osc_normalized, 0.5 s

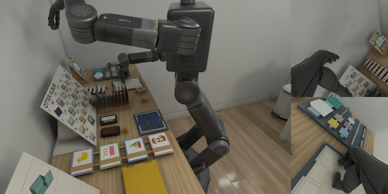R 410 -297 805, -4 12 -99, 40 -91 -13, 13, tips 18 26 106, 18 66 106, 6 44 74, -10 40 66, -21 39 60. L 562 -6 1268, 1 -5 -100, -100 6 -1, 96, tips 15 12 123, 21 -106 124, 4 -106 125, -13 -107 122, -28 -104 102. Base. Camera 41 830 1419, 15 -83 -54, -99 -15 -5

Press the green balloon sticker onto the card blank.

[0.019, -0.051, 0.094, 0.001, 0.004, 0.005, 0.68, 0.000, 0.000, 0.000, -0.002, 0.016, 0.006, 0.000, 0.000, 0.000, 0.000, 0.000, 0.000, 0.000, 0.000, 0.000, 0.002, 0.002, -0.001, 0.000, 0.000, 0.000, -1.00, 0.000, 0.000, 0.000, 0.000, 0.000, 0.000, 0.000, 0.000, 0.000, 0.000, 0.000, 0.000, 0.000, 0.000, 0.000, 0.000, 0.000, 0.000]
